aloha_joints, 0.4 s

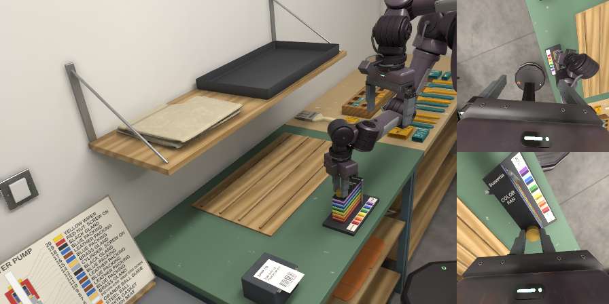R joints 22 5 -24 84 49 -108 156, 529 -167 128, 0 0 -100, 4 100 0, 29. L joints 131 2 -116 75 -78 45 159, 512 -4 445, 0 0 -100, 0 -100 0, 110. Torso joints 866. Base. Camera 1275 714 909, -35 -81 -47, -88 45 -13
[2.282, 0.031, -2.029, 1.317, -1.366, 0.789, 2.769, 1.00, 0.383, 0.094, -0.422, 1.467, 0.856, -1.881, 2.723, 0.26, 0.866, 0.000, 0.000, 0.000]

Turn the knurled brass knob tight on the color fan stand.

[2.283, 0.031, -2.029, 1.317, -1.367, 0.789, 2.769, 1.00, 0.401, 0.109, -0.460, 1.453, 0.945, -1.897, 2.923, 0.00, 0.865, 0.000, 0.000, 0.000]
